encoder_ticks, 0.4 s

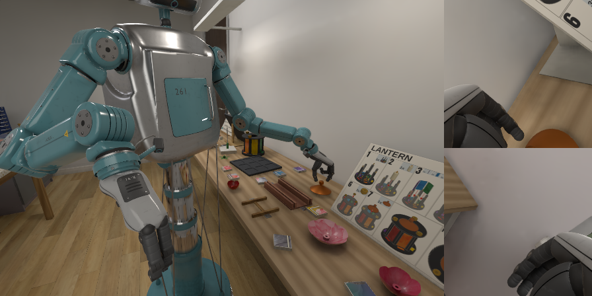R joints -4 40 5 121 25 -79 30, 400 -387 242, 0 0 -100, 97 -25 0, 30, tips 15 25 124, 21 69 125, 4 70 126. L joints 17 19 -2 66 -1 -51 36, 498 423 65, 0 0 -100, -84 -55 0, 21, tips 16 -22 124, 15 -72 126, 6 -43 74. Torso joints 508. Base. Camera 642 -521 499, -57 76 -31, 80 60 -3
1997,2503,2102,3427,2329,1150,2395,30,15,25,124,21,69,125,4,70,126,2240,2269,2025,2804,2031,1469,2454,21,16,-22,124,15,-72,126,6,-43,74,508,0,0,2048

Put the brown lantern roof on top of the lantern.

1997,2503,2102,3427,2329,1150,2395,30,15,24,124,21,69,125,4,70,126,2250,2261,2022,2754,2020,1510,2461,21,16,-22,124,15,-72,126,7,-43,74,508,0,0,2048
